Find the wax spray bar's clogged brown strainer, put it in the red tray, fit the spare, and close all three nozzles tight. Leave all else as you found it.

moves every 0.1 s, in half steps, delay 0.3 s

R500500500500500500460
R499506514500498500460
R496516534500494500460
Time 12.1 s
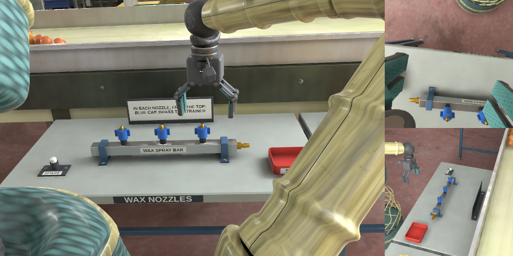C527 R505593449501600500402501522112e574513354

R495530560500492500468
R494542580500492500500e479522571
R494546592500492500500e476530581
R494548594500492500500e472532581
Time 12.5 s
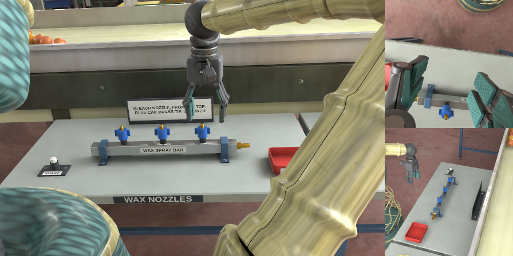C527 R505596456501600500402501518058e572514360

R494546594502492500500e470532579
R494546594502492500500e470536577
R494546592502492500500e469538575
R494546590502492500500e469542571
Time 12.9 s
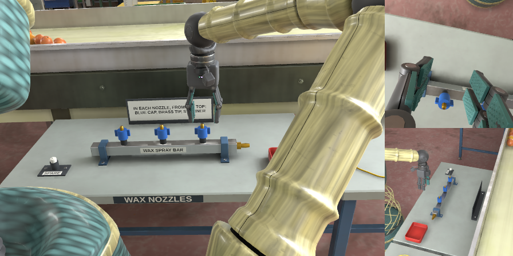C527 R504606477501600499401501512058e566521378

R495536574504492500500
R498526554504492500500
R499512530502494500500
R499504512
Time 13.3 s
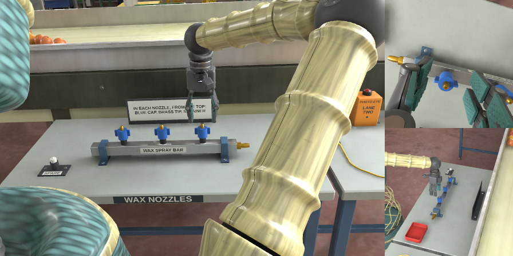C527 R503616495500600499400500506058e559530393

R500500502
hold
hold
R500510498
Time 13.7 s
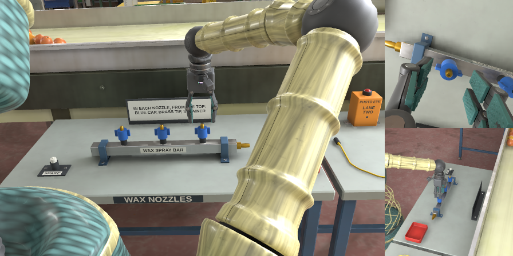C527 R503618499500600500400500503058e557532396

R500528498
R500544498e506516510
R498550500e505520512
R498544500e503518512
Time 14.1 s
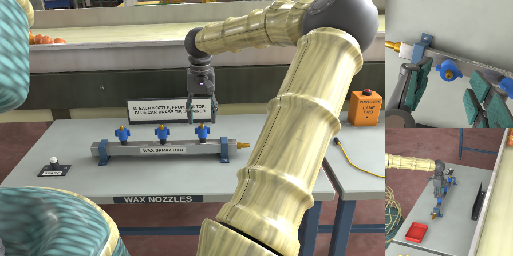C527 R503621499500600500400500503058e558532397

R498532500e502512508
R500518500e502506504
R500508498e502504502
hold
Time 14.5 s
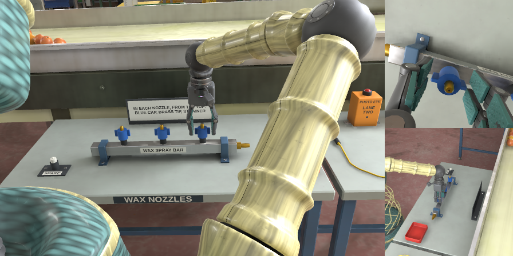C527 R503630499500600500400500504058e558536399

R498500500500500500460
R498500500500500500460
R500500500500500500460
R500500500500500500460
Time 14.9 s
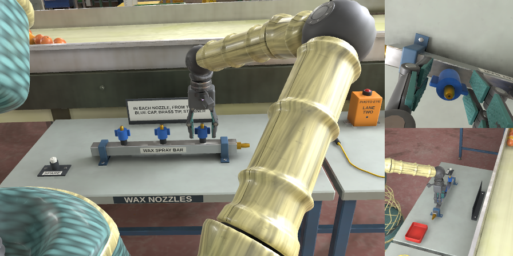C527 R503631499500600500400500503057e559537399

R500498500500500500490
R500498500500500500490
R500498500500500500490
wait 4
R500498500502458500500
R500498500502414500500e528530503
R500498500502398500500
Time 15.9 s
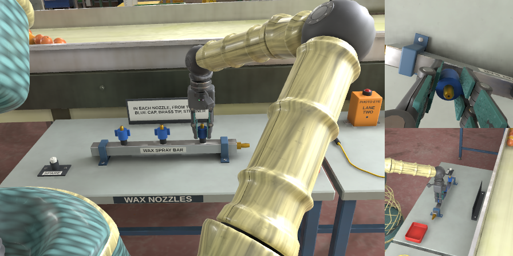C527 R503631499500600500400500503028e559537399

R500498500502398500500e530538505
R500498500502398500500
R498498500502398500500e526536505
R498498500502398500500
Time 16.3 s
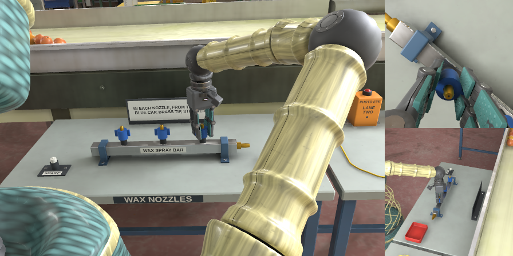C527 R503631499500600500416500446028e565544400

R498498500502398502500e522534503
R498498500502398502500
R498498500502398502500e520532503
R498496498502396502500
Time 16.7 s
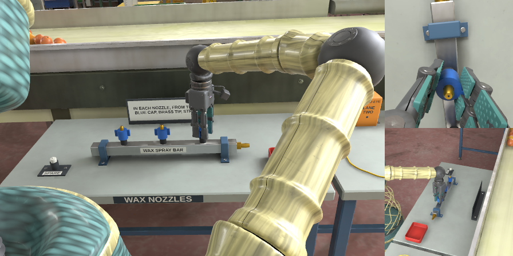C527 R503631499500600500477500403028e569551401

R498496498502396502500e518532503
R498496498502396502500
R498496498502404502500e516528501
R498496498502428504500
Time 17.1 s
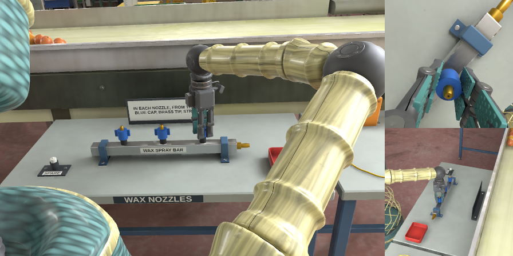C527 R503631499500600499552499415028e572557403

R498498498502456504530
R500498496502480502500
R500498498
hold
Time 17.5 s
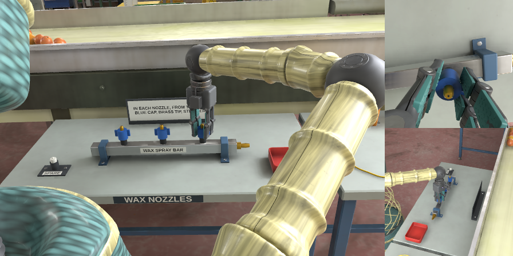C527 R503631500500600499592500461029e574561403

hold
hold
hold
R498500500500542500500e498494498
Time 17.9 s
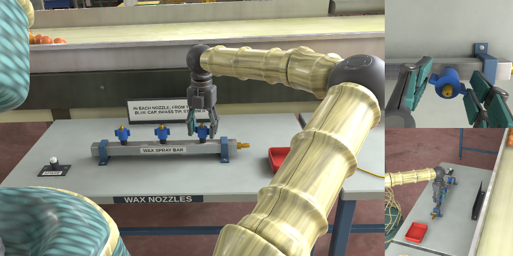C527 R503631499500600500594500466059e574561403

R498500500498586500500
R500498500498602500500e490474496
R500498500500604500500
R500500498500602500500e488472493
R498500498500602500500
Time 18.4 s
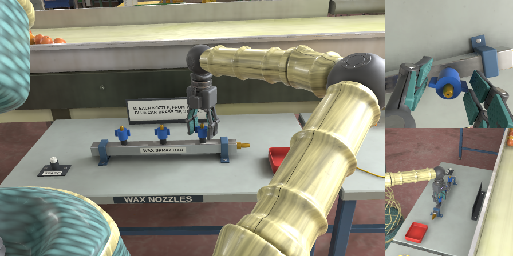C527 R503631499499600500572500431058e573558402

R498498500498604500500e484470495
R498498500498602500500
R500500500498606500500e480468495
R500500500500606500500
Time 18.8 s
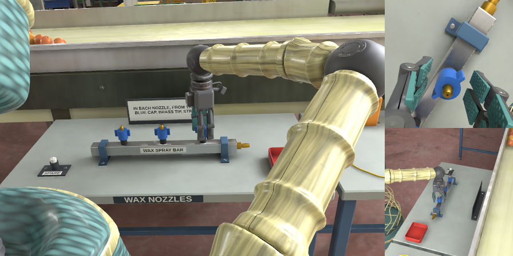C527 R503631499500600501503501400058e570551401

R500498500500608500500e476466495
R498498500498608500500
R500500500498608500500e470464497
R500500500498608498500e470464497
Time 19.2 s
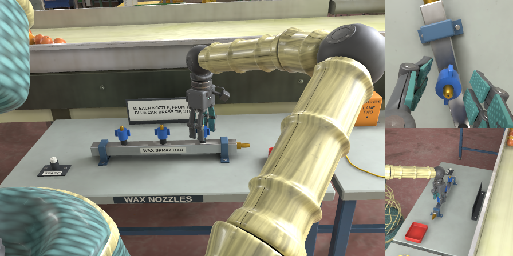C527 R503631499500600501430501428058e565544400

R500498498498608500500
R498498500500608500500e462460494
R498498500500608498500
R500500500498608498500e456462496
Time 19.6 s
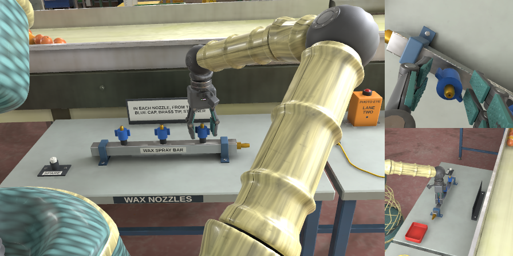C527 R503631499501600500400501502058e558536399

R500500500498608500500
R500500500500608500500e452464496
R498498500500608500500
R498498500500608500500e442464495
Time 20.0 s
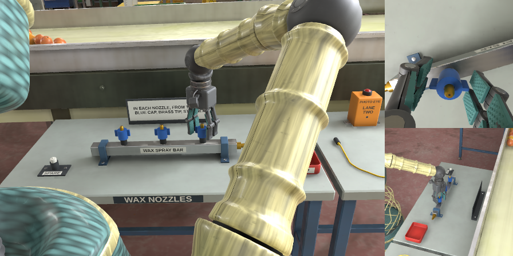C527 R503631499501600499433501574058e548527398

R500498500498608500500
R500500498498608500500e436468497
R500500500500588498500
R500500500500556498500e466486498
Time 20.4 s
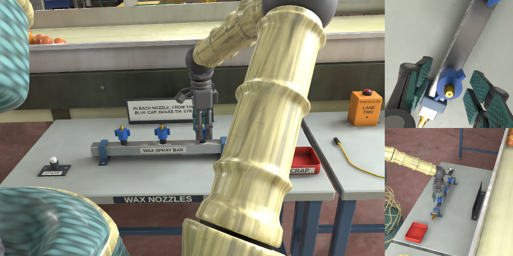C527 R503631499500600499509501600058e535519397

R500500500500528500500
R500500500500510500500
hold
hold
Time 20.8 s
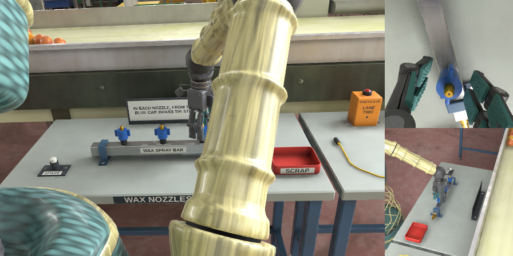C527 R503631499500600499561500579058e528516397

R500500498500498500460
R500500498500500500460
R498500500500500500460
R498500500500500500462
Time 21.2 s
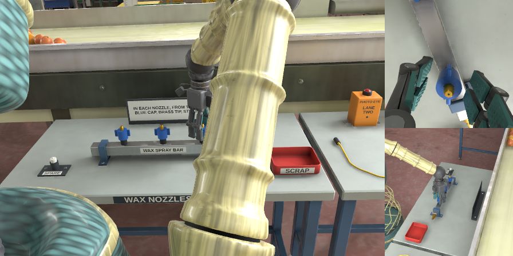C527 R503631499500600499563500578058e527515397

R498500500
hold
R498500500500488500500
R498500500500450500500
R498500500500412500500e558526503
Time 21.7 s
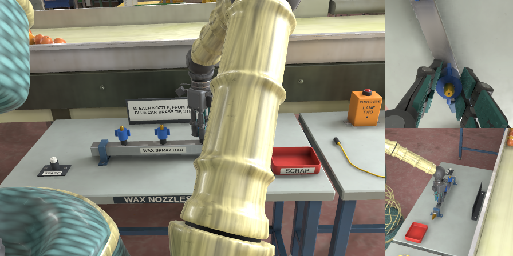C527 R503631499500600500563500578030e527515397

R498500500500396502500
R498500498500394502500e568536503
R498500498500392502500
R498500498500392502500e562540505
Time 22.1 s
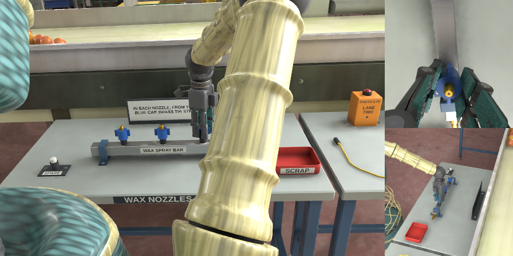C527 R503631499501600499523500597030e536520397

R498500498500392502500
R498500498500394502500e556542505
R498500498500392502500
R498500496500392502500e550544504
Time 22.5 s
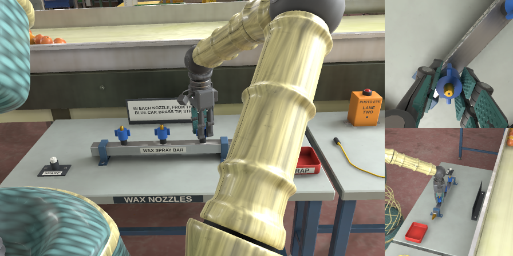C527 R503631499502600500446501584030e548527398

R498500496500392502500
R500500498500394502500e542544504
R500500498500394502500
R500500498500392502500e536542504
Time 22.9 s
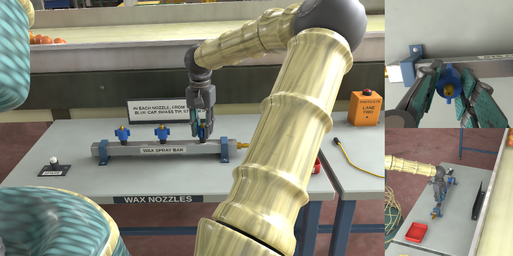C527 R503631499502600501402501519029e558536399

R500500498500392502500
R500500498500394502500e530540505
R500500498500392502500
R500500500500392502500e526540505
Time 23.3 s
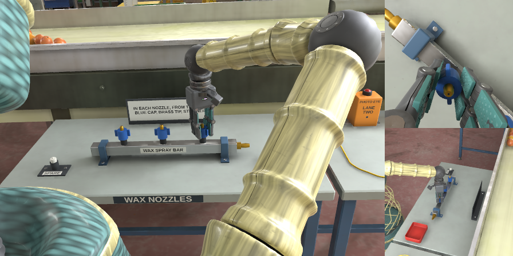C527 R503631499501600501418501443029e565544400

R500500500500394502500
R500500500500394502500e522536503
R500500500502394502500
R500500500502394502500e518536505
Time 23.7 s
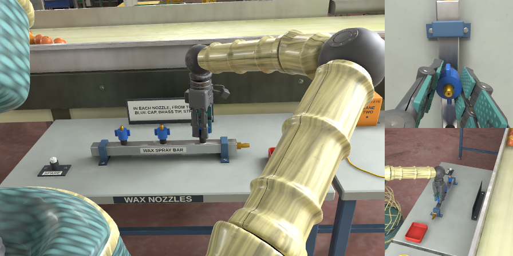C527 R503631499500600501485501401029e569552401

R500500500502394502500
R500500500502394502500e516532505
R500500500502392502500
R500500500502402502500e512526503
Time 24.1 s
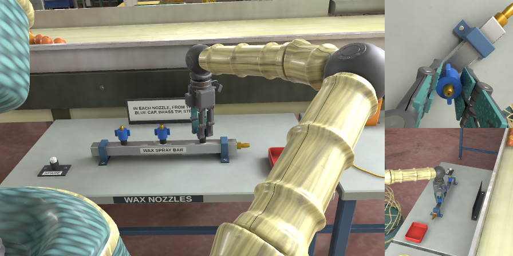C527 R503631499500600500560500420029e573558403

R500500500502428502500
R500500500502458502529
R500500500500480502500
hold
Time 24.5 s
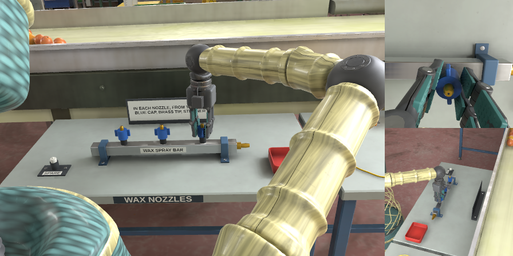C527 R503631499500600499598500482029e574563404

hold
hold
hold
hold
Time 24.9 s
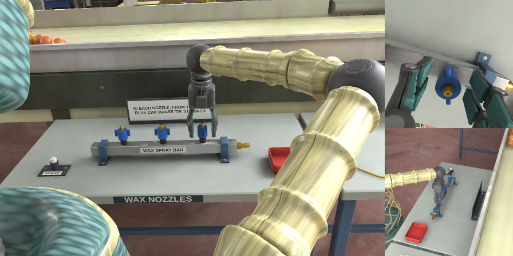C527 R503631499500600499600500496058e575564403

R498500500500508500500
R498500500500544500500e500496498
R498498500500584500500
R500498500500602500500e494480496
R500498500498606500500
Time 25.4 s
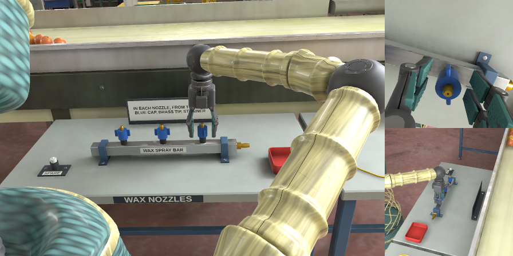C527 R503631499499600499599501489058e575563403

R500500500498604500500e488472495
R500500500500606500500
R500498498500606500500e488470493
R498498498498604500500
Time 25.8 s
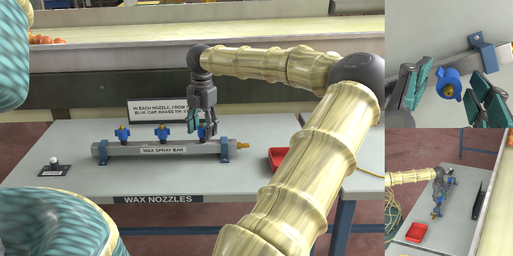C527 R503631499499600500565501424058e573558402

R500500500498606500500e482472497
R498498500498604500500
R500498500500604500500e480468495
R500498500500606498500e478468497
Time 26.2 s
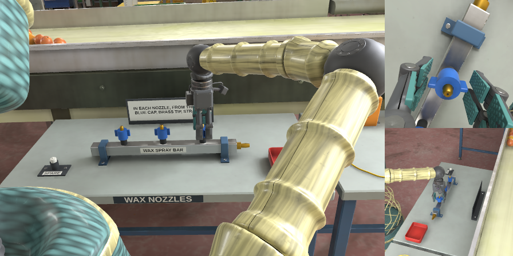C527 R503631499499600500491500400058e569551401

R498500500498604498500
R498500500498608500500e472462497
R498498498500610500500
R500498500500610500500e468462495
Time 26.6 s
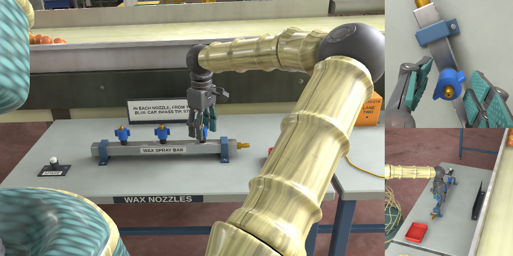C527 R503631499500600501423501437058e564543400

R500498500498610500500
R500500500498612500500e462462494
R500498500500610500500
R500498498500610500500e456462494
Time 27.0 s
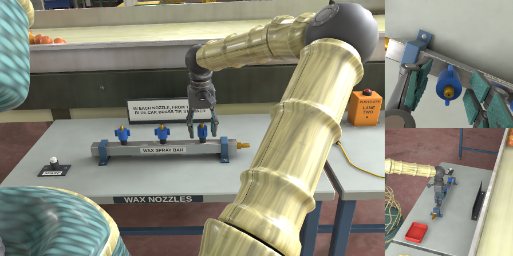C527 R503631499501600500401501514058e557535399

R498498500498610500500
R500500500498610500500e448464498
R500498500498610498500
R500500498500610498500e442464497
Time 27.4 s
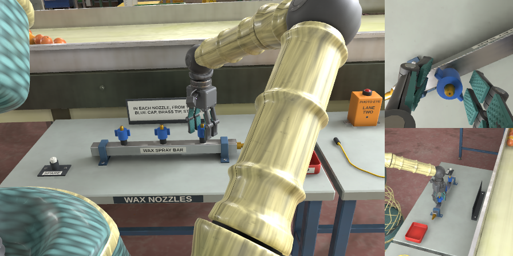C527 R503630499500600500444500583058e547526398

R498500500500610500500
R500500500500610500500e434468497
R500498500498596500500
R498498500500564500500
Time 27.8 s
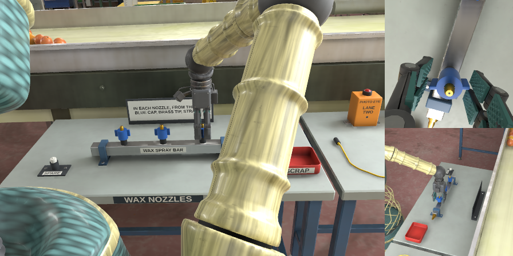C527 R503630499500600499524501597058e535518397

R500500500500536500500
hold
hold
R500498500500500498460
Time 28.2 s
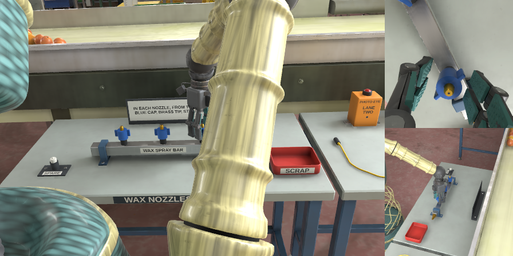C527 R503630499499600500575501566058e524514397

R500498500500500498460e506502500
R498500500500498500460e508502500
R500502500500500502465e504502500
R500502500500496500500e504502500
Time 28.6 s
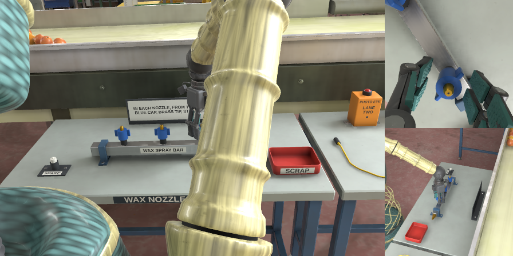C527 R503630499500600499577500563046e524514397

R500502500500458500500e530512501
R500502500500414502500
R500502500500394500500e568532503
R500500498500388500500
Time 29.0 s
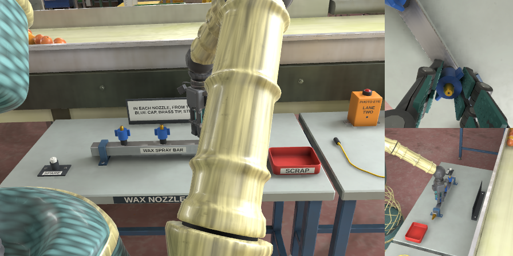C527 R503630499500600500574500568028e527515397

R498500498500388502500e570538505
R498500498500388502500
R498500498500388502500e562542505
R498500498500388502500
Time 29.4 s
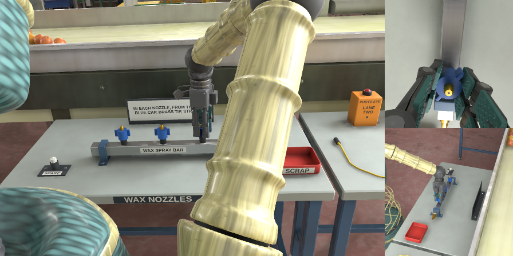C527 R503630499501600499504501600028e541522398

R498500498500388502500e556546505
R498500498502388502500
R500500498500388502500e548544504
R500500498500388502500
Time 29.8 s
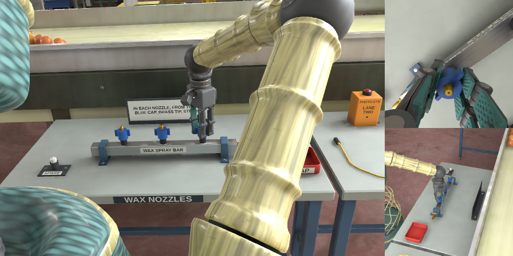C527 R503630499501600500429501570028e552531399

R500500498502388502500e544544504
R500500498502390502500
R500500498500390502500e536544504
R500498498500394502500
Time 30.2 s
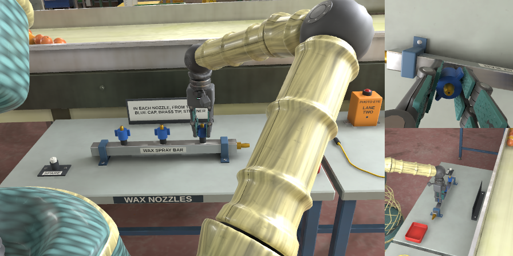C527 R503630499501600500400501494028e561539400

R500498498500394502500e530540503
R500498500500394502500
R500498500500394502500e524538505
R500496500500392502500
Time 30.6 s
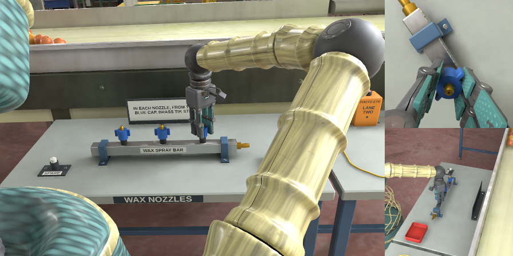C527 R503630499501600501436501423028e567547401

R500496500500392502500e520534503
R500496500500394502500
R500496500500404502500e516530503
R500496500500418502500
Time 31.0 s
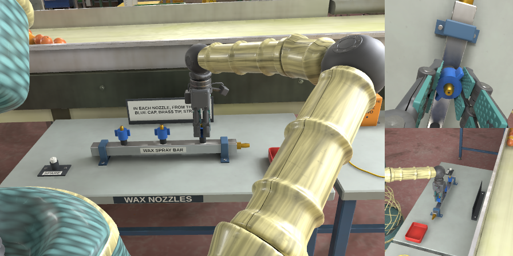C527 R503630499500600501511501401028e571554402

R500500500500442500500
R500498500500474500500
R500498500
hold
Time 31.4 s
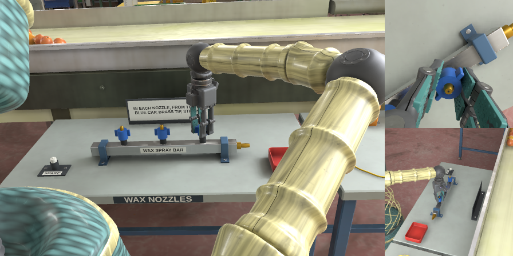C527 R503630499499600500570501429028e573559402

hold
R498484500
R500468500e500492496
R500462500e500492496
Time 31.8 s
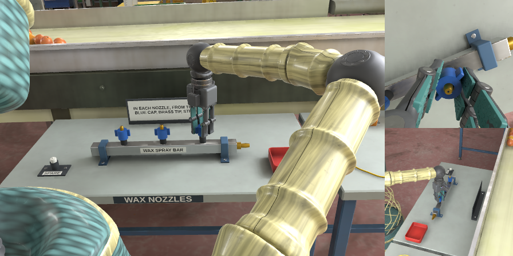C527 R503630499499600500574500433028e573559402

R500468500
R498482500
R498492500
hold
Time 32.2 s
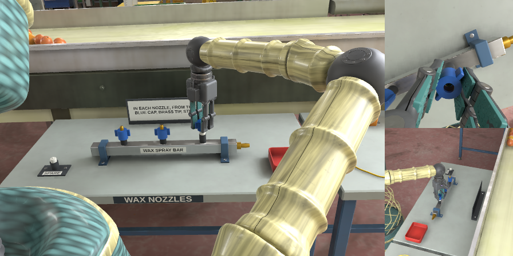C527 R503623499499600500574501433028e573557402

hold
R500512500
R500524500
R500526500
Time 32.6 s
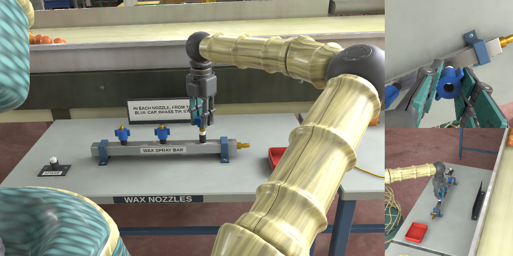C527 R503622499499600500574500433028e573556402

R500520500
R498514498
R498514498
R500516500
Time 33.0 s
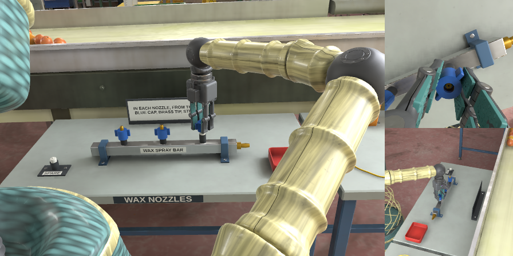C527 R503627499499600500574500433028e573558402

R500516500e506514502
hold
R500504500
hold
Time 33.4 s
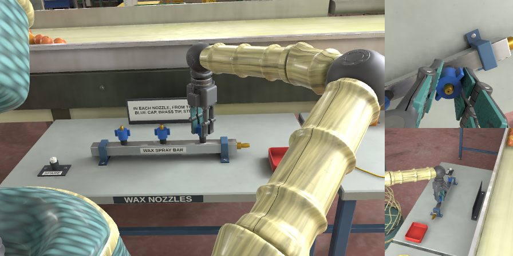C527 R503630499500600500574500433028e573560403

hold
R500504500500544500500
R500504500500588500500e492478494
R500504500500604500500
R500504500500606500500e488474495
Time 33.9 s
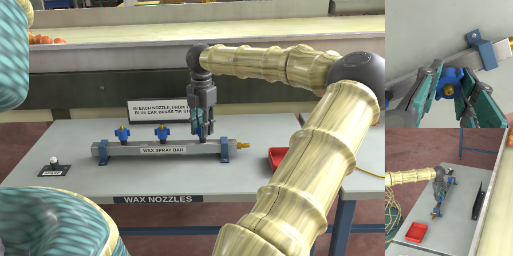C527 R503630499500600500565500424028e573559403

R500504500500606500500
R500504500498606500500e484470495
R500504500498606500500
R500502500498606500500e480468495
